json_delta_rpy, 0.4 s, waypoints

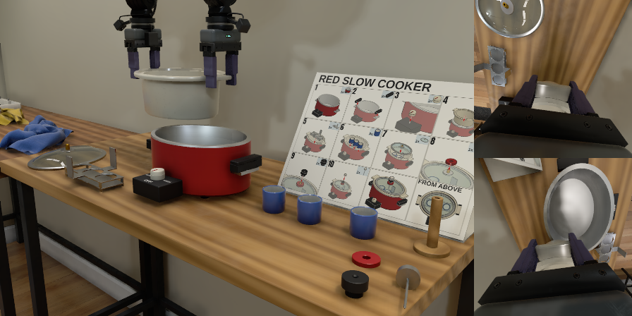R 421 -131 243, 1 0 -100, -100 -7 -1, 60. L 401 168 244, 0 1 -100, 100 7 0, 60. Base. Camera -361 -991 369, 67 69 -26, 72 -70 0

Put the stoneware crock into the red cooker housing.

{"right": {"position": {"x": -65.8, "y": -150.1, "z": 1.7}, "rotation": {"roll": 0.0, "pitch": 0.8, "yaw": -0.5}, "grip": 0.49}, "left": {"position": {"x": -61.3, "y": -149.8, "z": 1.7}, "rotation": {"roll": -0.6, "pitch": 0.2, "yaw": -0.7}, "grip": 0.49}, "base": {"forward": -0.2, "left": 0.0, "turn_left": 0.0}}
